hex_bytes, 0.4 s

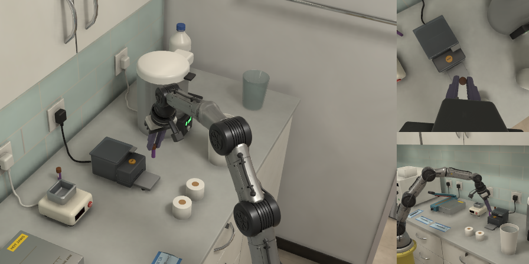R -71 1066 1381, -17 94 30, 87 0 50, 15. Camera 1222, 3 59 81, 100 -6 0

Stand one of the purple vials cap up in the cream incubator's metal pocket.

87735E80B8807EC6ADD9A
